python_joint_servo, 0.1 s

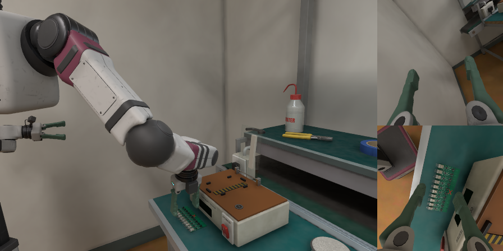R joints -19 46 88 -122 63 -59, 262 -380 49, 16 14 -98, 73 -68 2, 62. L joints -1 34 68 -48 57 -133, 466 305 233, 72 -69 -11, -67 -63 -40, 100. Torso joints 850. Camera -342 -609 458, 93 31 -22, 31 -95 -5
right.servo_j([-0.330, 0.795, 1.529, -2.137, 1.097, -1.024])
right.gripper.move(0.062)
left.servo_j([-0.014, 0.600, 1.182, -0.845, 0.996, -2.313])
left.gripper.move(0.100)
torso.move(0.850)

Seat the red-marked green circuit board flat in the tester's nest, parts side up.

right.servo_j([-0.299, 0.740, 1.439, -2.165, 1.069, -1.087])
left.servo_j([-0.015, 0.600, 1.183, -0.843, 0.996, -2.314])
